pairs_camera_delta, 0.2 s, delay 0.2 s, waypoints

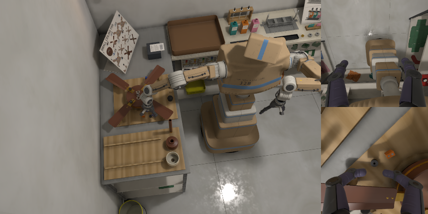R -75 48 1885, 6 45 89, -79 -53 32, 34, tips 0 -26 130, 0 25 131. L 744 28 1733, 7 45 89, -99 13 1, 126, tips 0 75 146, 0 -74 147. Base. Camera 1754, -7 -45 -89

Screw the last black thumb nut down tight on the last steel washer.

R: position x=+1 y=+5 z=+9 rotation rx=-0.2 ry=+0.0 rz=+0.3 grip=+1 thumb thumb_x=+0 thumb_y=+0 thumb_z=+0 index index_x=+0 index_y=+0 index_z=+0 | L: position x=+0 y=+0 z=+0 rotation rx=+0.0 ry=-0.1 rz=+0.0 | base forward=+0 left=+0 turn_left=+0.0
